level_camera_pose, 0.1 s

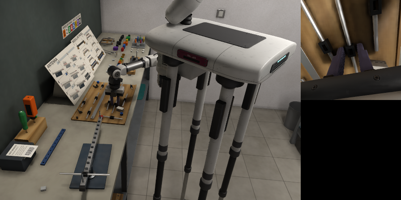R -187 894 1368, -1 100 0, 100 1 -9, 26. Base. Camera 917, 2 53 85, 100 -4 0
R453724592499600500600501491026 B500500500

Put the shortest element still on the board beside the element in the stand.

R453723592499600500600501491000
